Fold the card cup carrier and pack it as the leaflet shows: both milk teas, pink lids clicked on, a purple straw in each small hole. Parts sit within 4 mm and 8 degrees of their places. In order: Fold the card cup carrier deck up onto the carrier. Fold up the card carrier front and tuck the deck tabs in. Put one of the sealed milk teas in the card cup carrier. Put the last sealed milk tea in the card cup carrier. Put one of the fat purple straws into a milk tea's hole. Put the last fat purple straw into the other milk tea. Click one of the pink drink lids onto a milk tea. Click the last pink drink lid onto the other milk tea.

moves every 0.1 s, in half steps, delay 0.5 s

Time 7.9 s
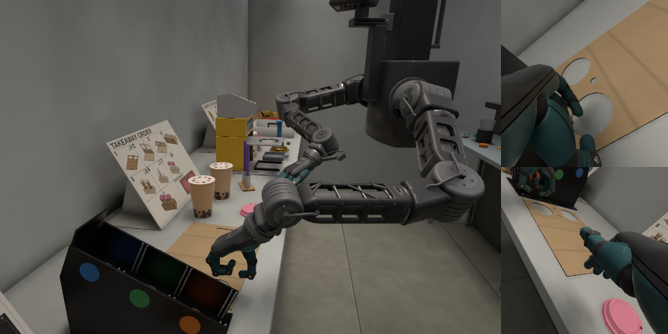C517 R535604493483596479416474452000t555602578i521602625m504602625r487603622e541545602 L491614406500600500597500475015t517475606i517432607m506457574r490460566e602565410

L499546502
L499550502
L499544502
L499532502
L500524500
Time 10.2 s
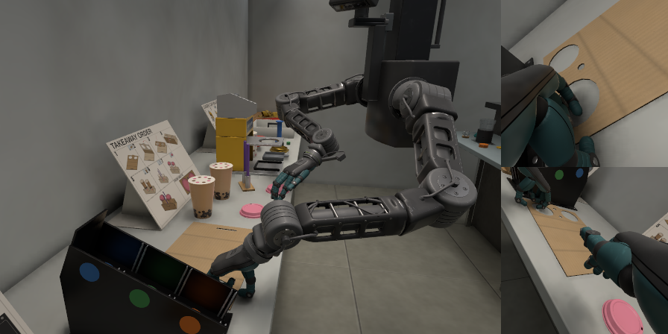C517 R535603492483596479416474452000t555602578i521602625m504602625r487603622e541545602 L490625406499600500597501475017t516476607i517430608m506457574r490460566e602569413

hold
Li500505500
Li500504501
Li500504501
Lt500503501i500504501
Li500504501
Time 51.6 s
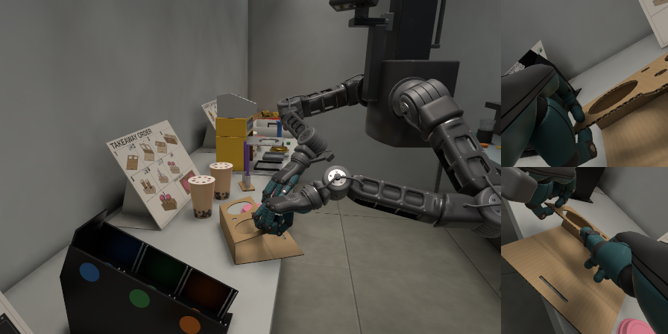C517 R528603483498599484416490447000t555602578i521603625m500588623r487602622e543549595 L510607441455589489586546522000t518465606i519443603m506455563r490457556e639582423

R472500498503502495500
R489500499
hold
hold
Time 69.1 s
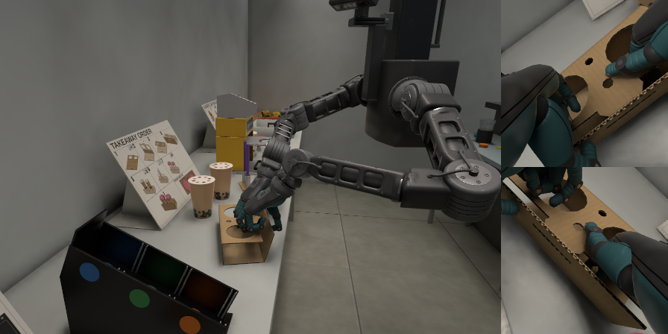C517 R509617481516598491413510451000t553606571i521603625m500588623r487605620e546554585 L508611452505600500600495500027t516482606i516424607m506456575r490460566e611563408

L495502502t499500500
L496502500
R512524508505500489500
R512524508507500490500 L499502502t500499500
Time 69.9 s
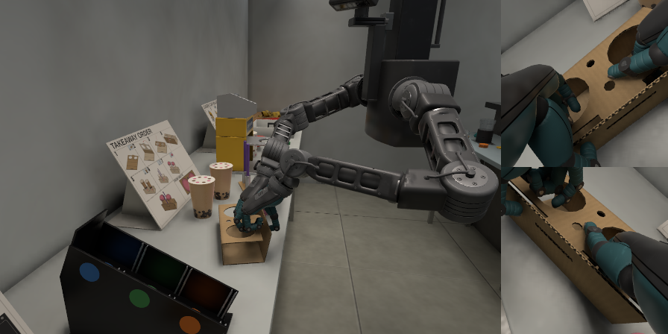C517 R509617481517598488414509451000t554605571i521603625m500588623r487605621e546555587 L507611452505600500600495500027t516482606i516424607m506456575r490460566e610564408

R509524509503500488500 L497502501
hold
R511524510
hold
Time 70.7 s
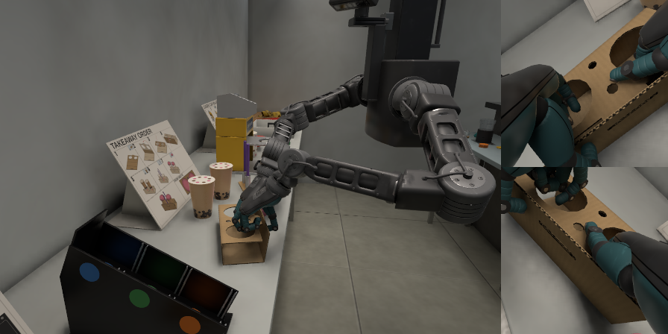C517 R509617481517598490414510451000t554606571i521603625m500588623r487604621e546554586 L505611451505600500600495500028t516483607i516424607m506456575r490460566e609565409

R507520512490500480500r502490503 L495502502t499498499
R507520512489498477500r501488504 L496504503
R506522510489500477500r500488504 L497504501
R507522508489500477500r498488504 L498504499
Rr497487504
Rr497486503 L502504501t500499500
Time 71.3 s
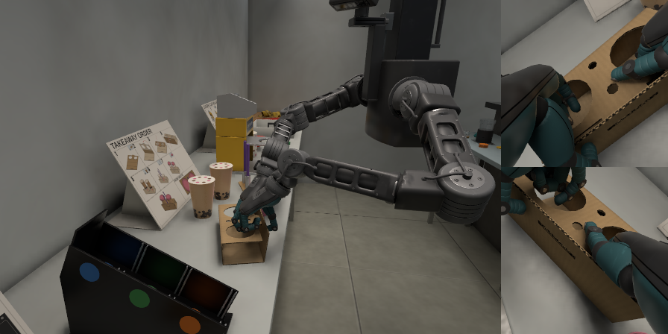C517 R509617481519597488413511451000t554605571i521603625m500588623r488606620e546555587 L505611451505600500600495500028t516483607i516424607m506456575r490460566e608565409

R514528507502500486500r497486503
Lt501499500
Rr498486502 Li500505500
L504504502t501500500
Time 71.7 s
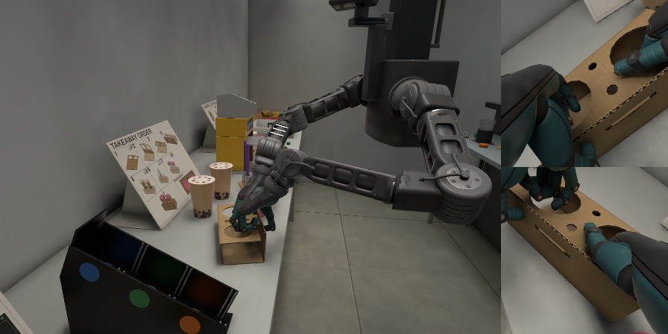C517 R508616482526594479414512450000t554605572i521603625m501587623r488604621e546557591 L504611451505600500600495499027t516482606i516424607m506456575r490460566e607566410

Rr499486502 L502504501t499500500i501505500
L501504503i501505500
Rr500486503 L501504503t499500500i500505501
L502504501i500505501
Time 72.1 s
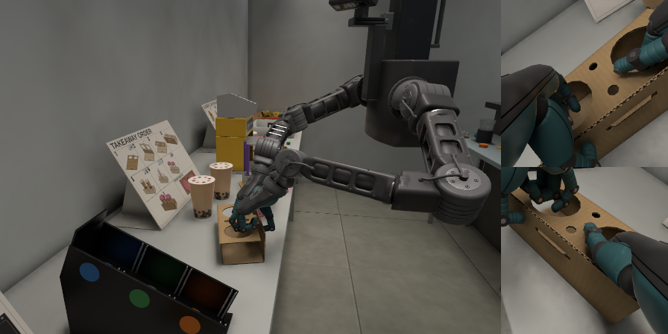C517 R508615481527594477415512449000t554605572i521603625m500587623r487603622e546557591 L503611451505600500600495500027t516482606i516424607m506456575r490460566e607566410

Rr500487503 L502504501i500505500
Rr500488504 Li501506500
Li501506500
Rr499489504 L504506502i501505500
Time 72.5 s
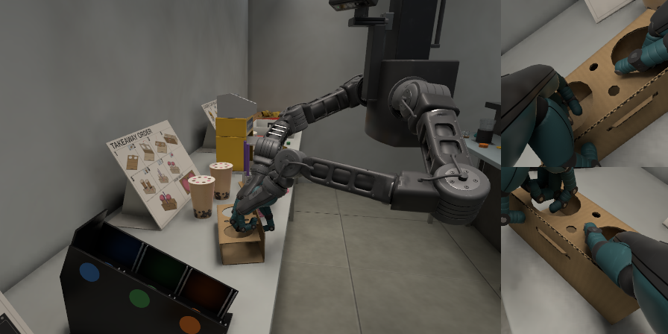C517 R508616481527594477415512449000t554605572i521603625m500588623r487603621e546557591 L503611451505600500600495499025t516483607i517431607m506456575r490460566e607566410

Rr499489503 Li501505500
L504504502i500505500
Rr498489502 Li500505500
Rr498489501 Li500505500
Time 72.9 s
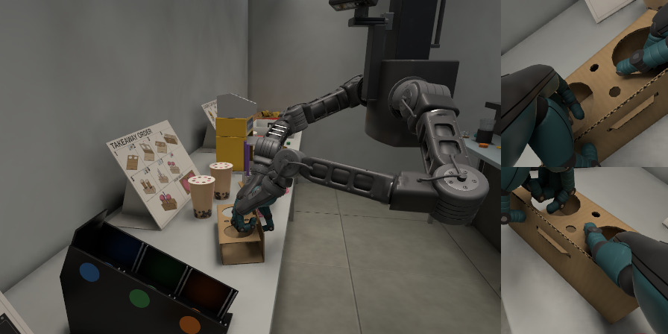C517 R508615481527594477415512449000t554605572i521603625m501587623r488603622e546557591 L503611451505600500600495500022t516483607i518437608m507456575r490460566e607566410

Rr498490501 Lt500498499i500501499
Rr498490501 Lt500496499i500502498m500500499r500500499
Rr498489502 Lt500492498i501504496m500500497r500500497
Rr498488503 Lt500489498i501507496
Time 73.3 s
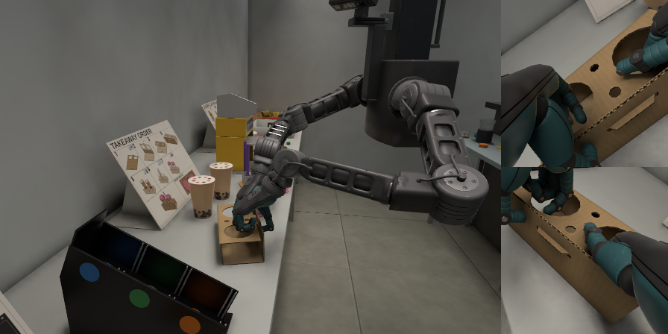C517 R508615481527594478415512449000t554605572i521603625m501587623r488603622e546557591 L502611451505600500600495500019t516483607i519443608m507456575r490460566e607566410

Rr498489504 Li501506497m500500497r500500497
Rr499491504 Lt501492498i501507498m500500497r500500497
Rr499493504 Lm500500497
Rr500492504 Li501507497m500500497r500500497
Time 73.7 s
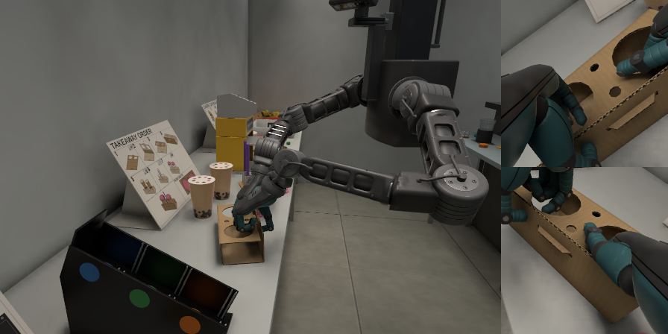C517 R508616481527594478415512449000t554605572i521603625m500588623r487604620e546557591 L503611451505600500600495500015t516482606i519446607m507456574r490460565e607566410

Lm500500497r500499497
Rr500490504 Li501507495m500500497
Rr500490503 L504506506t499494496m500500497r500499497
Rr500489502 L507506508
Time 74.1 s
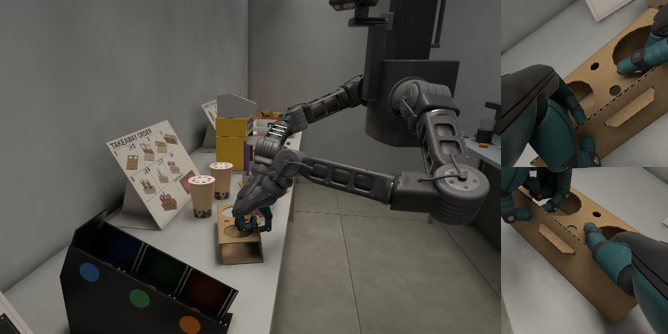C517 R508615481527594477415512449000t554605572i521603625m500588623r487604621e546557591 L503611451505600500600495500007t517475607i519449606m507456570r490460561e607566410

Rr500490501 L508506506t499495496m500500497r500499498
Rr500492500 L508506506
L510506507
Rr499491501
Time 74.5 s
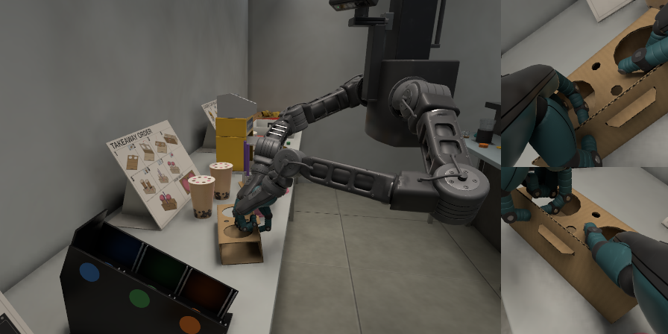C517 R508615481527594477415512450000t554605572i521603625m500587623r487604622e546557591 L503611450505600500600495500007t518475608i521449607m507456566r490459558e607566410

Rr499490503
Rr498489504
Rr498492504
Rr498493504
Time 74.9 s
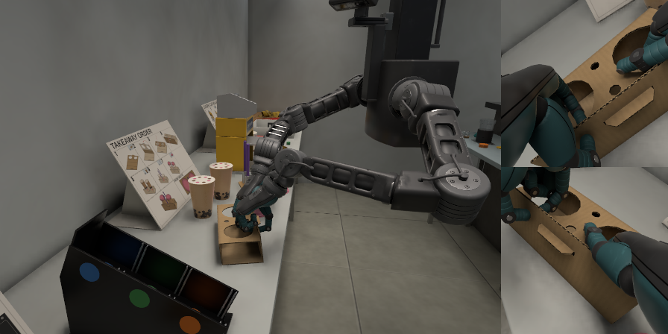C517 R508616481527594478415512449000t554605572i521603625m501588623r488604621e546557591 L503611451505600500600495500007t517474607i519449607m507456563r490458556e607566410

Rr498493504
L511506505
Rr498492504 L513506506
Rr499492503 L515504505
Rr499493501 L517504506
Rr499496499
Rr498499498
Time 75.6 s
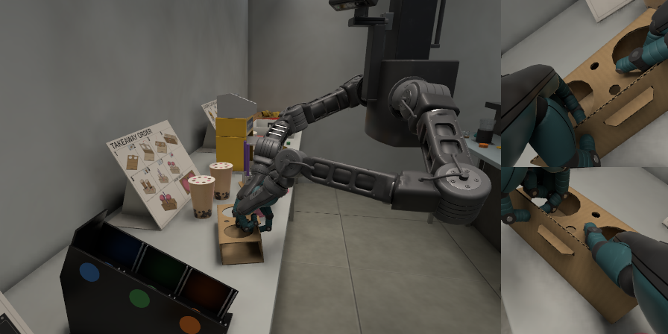C517 R508615481527594477415512449000t554605572i521603625m500587623r487604622e546557591 L503611451505600500600495500007t517474607i519448607m507456563r490458556e607566410

Rr498498498
Rr497498500
Rr497497503 Lt499498498i501506496m500499500r500499500
Rr497493505 L504504506499502497500t499499499i500502499r500499500
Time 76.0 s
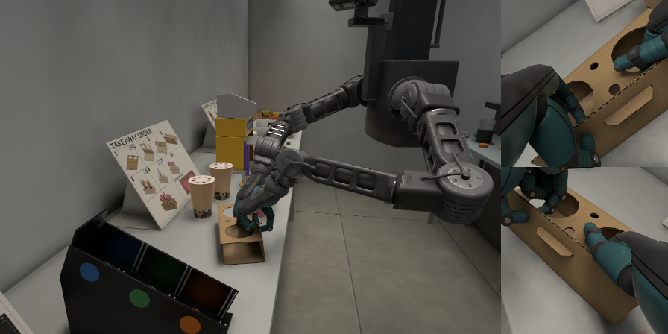C517 R508615481527594477415512449000t554605572i521603625m500587623r488602623e546557591 L504611451505600500600495500006t517473607i519448607m507456563r490458556e608565409

L499502506501504498500t500501500i500499500m500501500r500501500
Rr497493504 L500500504500504500500t500503500i500497500m500501500r500501500
Rr498493504 L503500504501504503500t500505501i499495500
Rr498493504 L505496503499504511500t498514504i497476500m500500505r500501504
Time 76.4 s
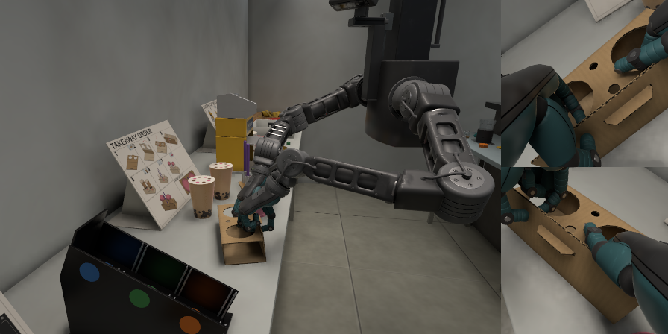C517 R508616481528593478415513449000t554605572i521603625m501588623r488604619e546558591 L505611451505600500600495500006t518473607i519448607m507456563r490458556e608565409

L508492502501504522500t496515505i497479500m500500507r500502506
L511490505500504529500t499507500i498484500m499499507r500502506
Rr498495501 L513492510502504529500t500497496m499500506r500501506
Rr497496500 L510496516502506529500t502493495m500500505
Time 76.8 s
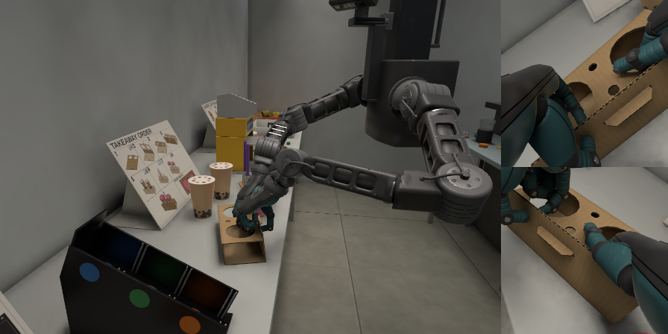C517 R508615481527593477415513449000t554605572i521603625m500587623r487603621e546557591 L504611451505600500600495498009t517475608i519447607m507456563r490458556e608565409

Rr497497499 L510500520502510528500
Rr497497499 L510502527502510528500r500499502
L509504528504510529500
Rr498495502 L509508528504508529500r500500501
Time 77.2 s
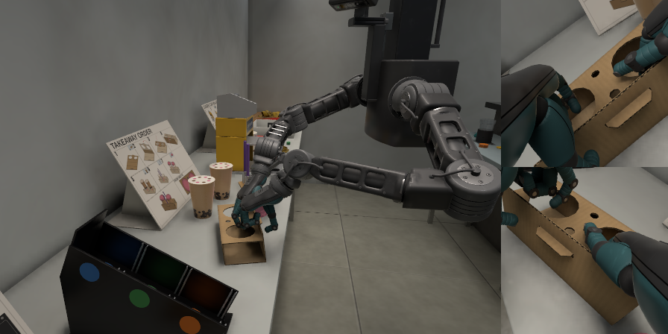C517 R508615481527594477415512449000t554605572i521603625m500587623r488602623e546557591 L504609452492600500600508496034t514490611i516425607m507456569r490460561e613562407

Rr498493504 L510510527502506523500
L509510524502502514500
Rr498493504 L508510519
Rr498493504 L509510513500500500500m499500501
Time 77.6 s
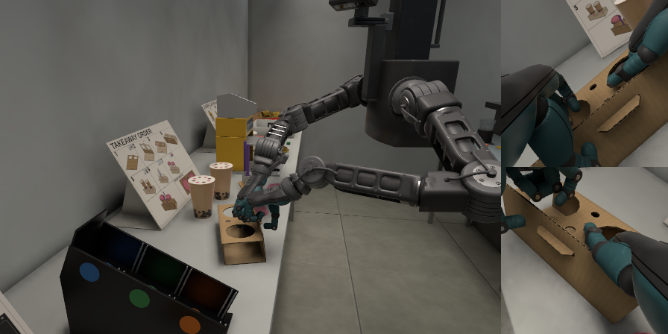C517 R508616481527593477415513449000t554605572i521603625m500588623r487604620e546557591 L505608456472596503596528490028t516483607i516424607m507456574r490460565e621564408

Rr498493504 L511512510
Rr498493504 L511512505
Rr498494503 L512514503m500501502
Rr498495502
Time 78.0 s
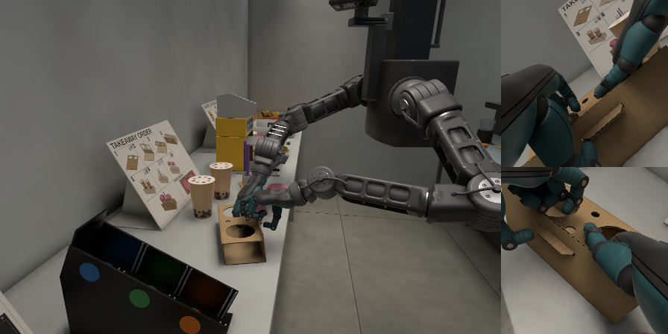C517 R508616481527593477415513449000t554605572i521603625m500587623r487603620e546557591 L505608461457590506589544487028t516483607i516424607m507456573r490460566e628572413

Rr498497501
Rr498498500
Rr498499499 Lm500501502
R514530509r498499498 Lt500495500i500505500m500501501
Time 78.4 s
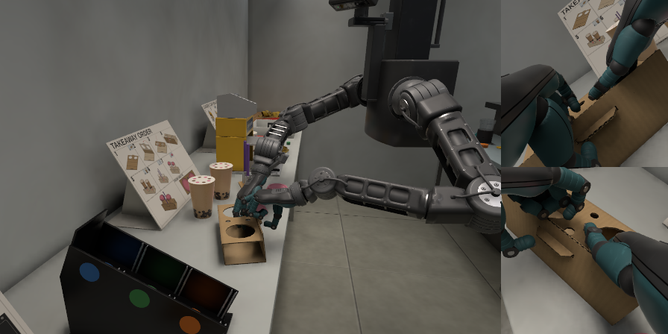C517 R508615481527594477415512449000t554605572i521603625m500587623r488602623e546557591 L505608462456590506589545487028t516483607i516424607m506456573r490460566e629574414

Rr498499499 L505508503m500500501
Rr498498501 L502504505
Rr497496504 L500504509i501505500
Rr497493505 L501504512t501499500
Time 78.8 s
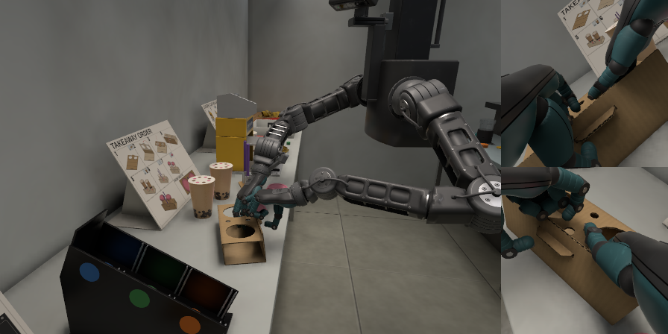C517 R508615481527594477415512449000t554605572i521603625m500588623r488602622e546557591 L506608462456589506588545487027t516483607i516424607m506456574r490460566e629574414

L502504510i501505501
Rr497493504 Lt500504500i501505501
Rr497493504 Li500505500
Li500505500
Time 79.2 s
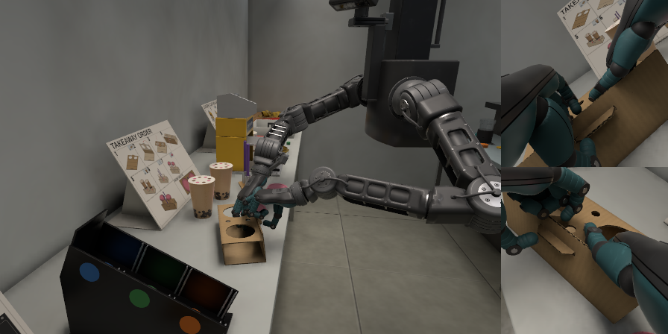C517 R508616481528593477415513449000t554605572i521603625m500588623r488604619e546558591 L506608463456590506589544487020t516478607i517429607m506456574r490460566e629574414

Li500506500
Rr497494502
Rr497495501 Li501506500
Rr497496500 Li501506500
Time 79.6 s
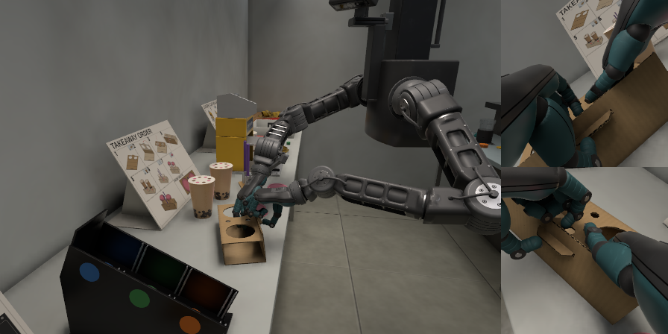C517 R508615481527594477415512449000t554605572i521603625m500587623r487603622e546557591 L505608464456590506589544487018t517479607i518435608m506457573r490460566e628575415

Rr497498499 Li501506500
Rr497498499 Lt500497499i501503497m500500501r500500499
Lt500492498i501506495m500500498r500500497
Rr497497502 Lt501488497i502510492m500500497
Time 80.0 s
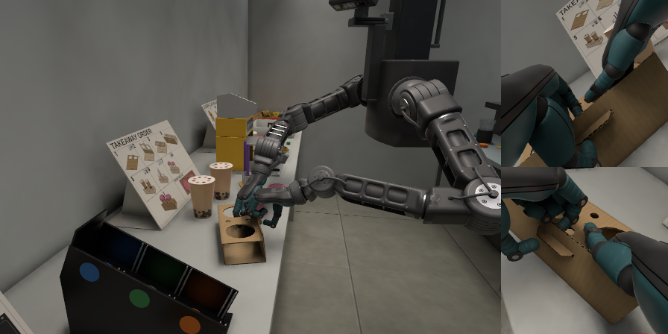C517 R508615481527594477415512449000t554605572i521603625m500587623r487602623e546557591 L505608464456590506589544487018t517481607i518440608m506457573r490460566e628575415

Rr498495504 Lt501489497m500500497r500500497
Rr498493505 Lt501489497i502512494m500500497r500500497
Lt501491497i501508498m500500497
Rr498493504 Lt501490496i501507498m500500497r500500497
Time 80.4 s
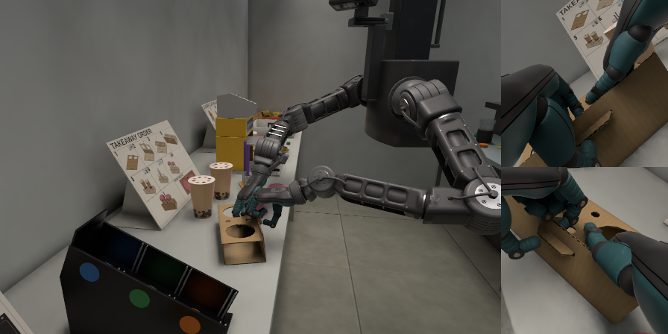C517 R508616481527593477415513449000t554605572i521603625m500588623r487604620e546558591 L505608464456590506589544487015t517480606i519443609m506457573r490460566e628575415

Rr498493504 L500500500t500496498i500503499m500500499r500500499
L496498498501500498500t499502499i500500498m500500502r500500501
L495496491500498496500t499505499i500498498r500500502
Rr498494501 L497496483499496493500t499507499i499496498
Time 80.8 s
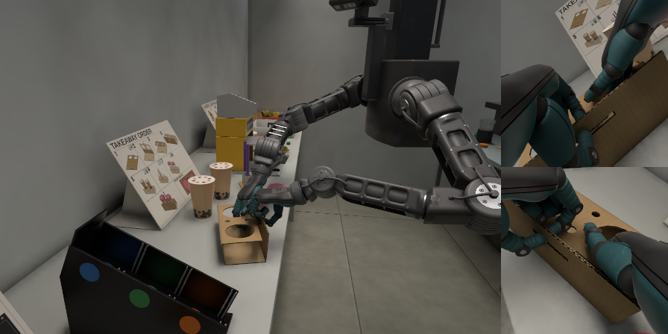C517 R508615481527594477415513449000t554605572i521603625m500587623r487603621e546557591 L506608464457590506589544487000t518469605i521453603m506456568r490460562e628575415

Rr498495500 L499496475498496490500t498508500i499485501m500500502r500500502e483472479
Rr497498499 L500496471497496488500t497508500i498485503m500500504r500500503e481464475
Rr497498499 L502498472498494486500t497507501i497487504m500500504r500500503e482466478
Rr497497499 L506502474499492484500t498505501m500500504
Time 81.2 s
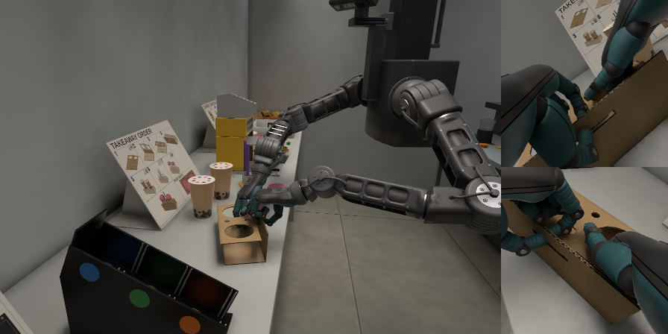C517 R508615481527594478415512449000t554605572i521603625m500587623r488603623e546557591 L506608464458591506590542487000t518469606i521452604m506456567r490460561e628574414

Rr497495501 L506504469499490484500i499497502r500500502
Rr496491504 L505502467498490486500r500500501
Rr496493505 L505502480499492488500t498499500m500500501
Rr497493505
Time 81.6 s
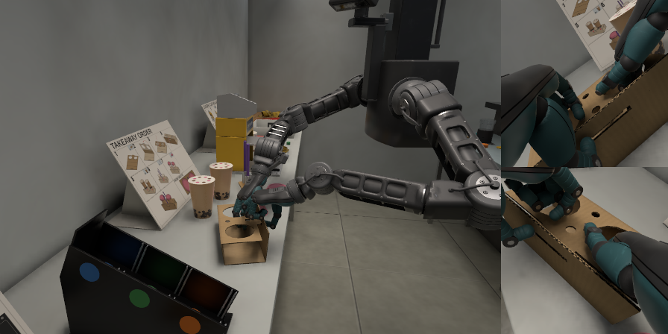C517 R508616481527594478415513449000t554605572i521603625m500588623r488604621e546557591 L505608459464593504593536489017t518479606i519438605m506457571r490460564e625569411

Rr497493504 Lt499497499
Rr497493504 Lt499497499
Rr497491504 Lt499497499
Rr498490504 L502500501t499497499
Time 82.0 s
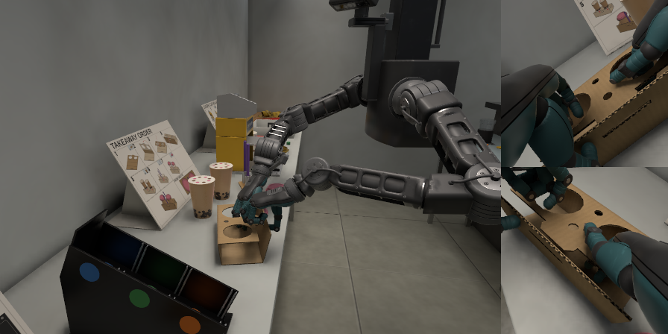C517 R508616481528594478415513449000t554605572i521603625m500588623r487605619e546558591 L506608453474597501596526496023t516483607i518433608m506457574r490460566e623565408

Rr498490503
Rr498489502 Lt500497499
Rr498490501
Rr498493500 Lt500498500
